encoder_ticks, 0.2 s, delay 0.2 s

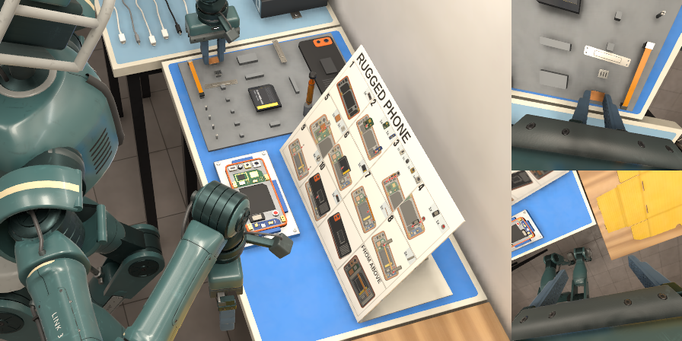R joints 104 81 -73 128 -68 113 -128, 300 -328 253, 0 0 -100, 0 -100 0, 110. L joints 72 82 -86 114 82 -78 -49, 365 392 25, 0 0 -100, -99 -16 0, 24. Torso joints 341. Base. Camera 233 -949 1360, 11 60 -79, 99 -14 2
3233,2966,1218,3499,1274,3329,588,110,2863,2985,1068,3347,2981,1162,1496,24,341,0,0,2048

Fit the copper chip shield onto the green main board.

3233,2966,1218,3499,1274,3329,588,110,2882,2923,1100,3404,2983,1100,1609,21,341,0,0,2048
